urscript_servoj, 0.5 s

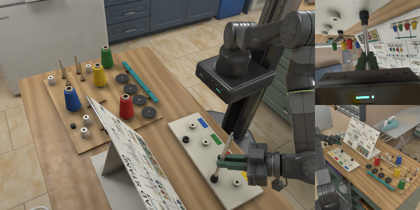R joints -64 63 64 -60 94 -47, 514 420 126, 62 -70 -35, 75 66 0, 11. Torso joints 463. Base. Camera 902 659 764, -38 -58 -72, -86 52 4
servoj([-1.1195, 1.1081, 1.1125, -1.0455, 1.6406, -0.8272])
rq_move(230)
set_torso([0.463])
set_base([0.000, 0.000, 0.0000])

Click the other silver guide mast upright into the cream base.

servoj([-1.1237, 1.1136, 1.0992, -1.0327, 1.6484, -0.8312])
rq_move(195)
set_base([0.000, 0.000, -0.0003])
